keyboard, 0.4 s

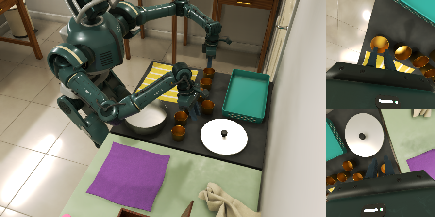R 110 886 855, 28 95 -11, -46 4 -89, 20. L 219 966 1300, 0 100 0, -13 0 -99, 19. Base. Camera 1057, -2 70 71, 100 2 0

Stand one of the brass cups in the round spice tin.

R> a36 f46 w24 i4 e4 j9
